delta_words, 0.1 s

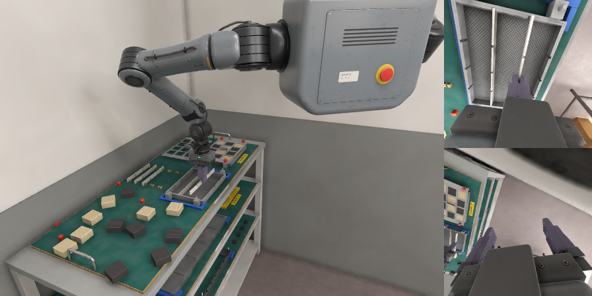R 389 257 1376, 0 100 0, 98 0 18, 94. L -93 601 1023, -1 100 -3, 91 0 -41, 2. Base. Camera 656, -1 41 91, 100 3 0

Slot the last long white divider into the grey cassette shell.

R right 0 L left 1 down 2 away 1 tipaway 0 close 2 B500500500
